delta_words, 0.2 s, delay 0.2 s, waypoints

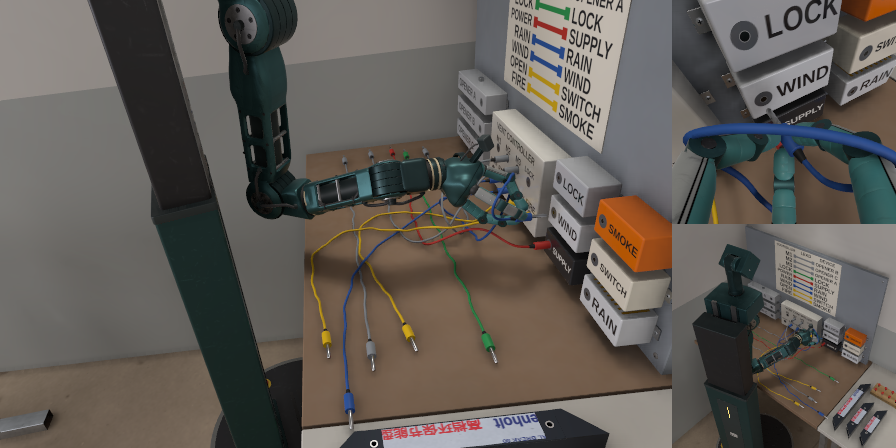R 280 472 751, 81 48 -33, -56 52 -64, 13, tips 0 -12 150, 14 8 151, -13 8 152. Base. Camera 605, -6 52 85, 99 11 0

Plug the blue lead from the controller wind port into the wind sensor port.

R right 14 up 2 away 2 cw 2 tipright 3 close 13t500500500i496497498m504498498 B500500500
